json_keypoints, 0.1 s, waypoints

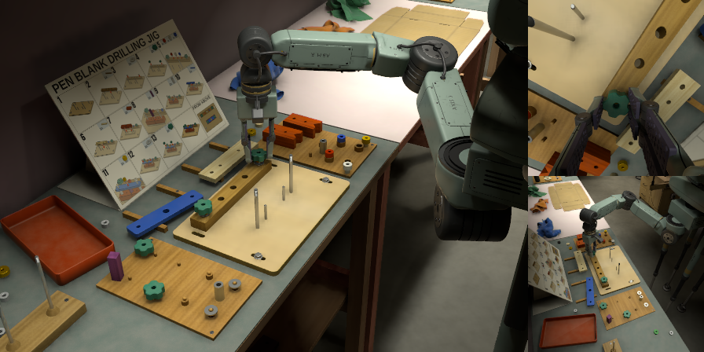R 717 -104 918, 0 0 -100, 84 54 0, 34. Base. Camera 58 920 1668, 44 -70 -56, -86 -52 -3
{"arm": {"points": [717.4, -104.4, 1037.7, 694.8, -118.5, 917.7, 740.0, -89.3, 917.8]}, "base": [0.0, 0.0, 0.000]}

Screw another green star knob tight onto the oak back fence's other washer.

{"arm": {"points": [718.1, -104.0, 1035.7, 707.5, -102.5, 915.8, 727.3, -105.3, 915.7]}, "base": [0.0, -0.4, 0.000]}
